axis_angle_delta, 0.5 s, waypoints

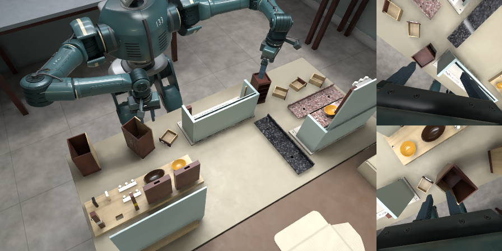R 354 -120 190, 0 1 -100, -25 -97 -1, 32. L 395 412 260, 0 -1 -100, 50 -86 1, 110. Base. Camera 1005 -293 1039, -52 28 -81, 48 88 0

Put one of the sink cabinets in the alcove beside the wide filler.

right position: 0.1 -8.1 -0.1; rotation: -0.02 0.00 1.00 32.9
left position: 0.0 0.0 0.0
base: 0.0 0.0 0.0
